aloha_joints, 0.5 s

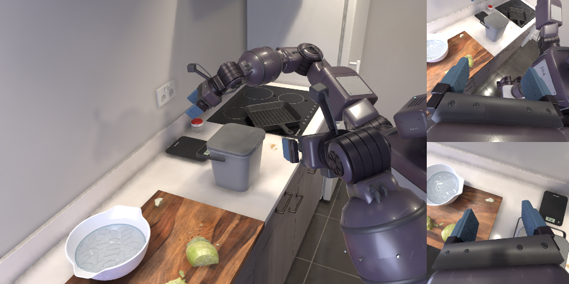R joints -21 113 35 106 -106 61 48, 562 -541 420, 69 -33 -64, -32 -94 13, 78. L joints 81 46 -14 101 -57 82 -12, 475 74 592, -13 -89 -43, -99 14 1, 94. Torso joints 279. Camera 833 623 981, -24 -83 -51, -95 31 -5
[1.417, 0.808, -0.244, 1.766, -1.001, 1.430, -0.214, 1.00, -0.366, 1.974, 0.610, 1.844, -1.851, 1.057, 0.830, 0.83, 0.279]

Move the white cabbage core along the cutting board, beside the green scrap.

[1.418, 0.808, -0.244, 1.765, -1.001, 1.430, -0.214, 1.00, -0.864, 2.369, 0.599, 1.546, -1.761, 0.659, 1.187, 0.83, 0.278]
